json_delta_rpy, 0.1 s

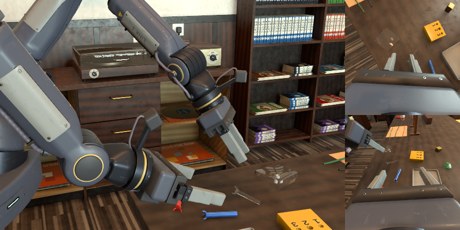R 562 81 99, 67 61 -43, 67 -74 0, 94. L 613 269 85, 57 -2 -82, -1 -100 1, 36. Camera 681 -514 431, -26 91 -32, 96 27 -1

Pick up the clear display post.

{"left": {"position": {"x": -3.8, "y": -4.7, "z": -2.0}, "rotation": {"roll": -0.4, "pitch": -1.1, "yaw": -5.5}}}
